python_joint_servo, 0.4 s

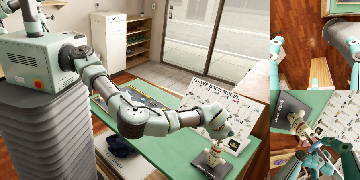R joints 108 131 -103 77 115 -62 -15, 122 -815 216, 57 -28 -77, 69 -36 63, 34, tips 0 28 102, 23 11 148, -19 10 148. L joints 112 61 -75 122 -119 146 -79, 344 293 454, 0 0 -100, 0 -100 0, 142, tips 0 82 147, 71 -41 147, -71 -41 147. Torso joints 445. Base. Camera -592 -663 778, 82 28 -49, 34 -94 3
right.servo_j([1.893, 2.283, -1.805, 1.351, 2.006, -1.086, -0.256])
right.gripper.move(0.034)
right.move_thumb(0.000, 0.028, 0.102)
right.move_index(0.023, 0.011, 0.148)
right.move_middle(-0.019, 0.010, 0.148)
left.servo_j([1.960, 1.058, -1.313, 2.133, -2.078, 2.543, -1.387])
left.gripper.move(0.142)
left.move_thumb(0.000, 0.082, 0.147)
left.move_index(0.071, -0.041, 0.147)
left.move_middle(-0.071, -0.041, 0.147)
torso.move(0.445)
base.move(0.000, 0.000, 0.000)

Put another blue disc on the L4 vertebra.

right.servo_j([2.000, 2.292, -1.936, 1.290, 1.968, -1.019, -0.343])
right.gripper.move(0.020)
right.move_index(0.015, 0.009, 0.146)
right.move_middle(-0.012, 0.006, 0.145)
left.servo_j([1.960, 1.057, -1.312, 2.134, -2.078, 2.545, -1.386])
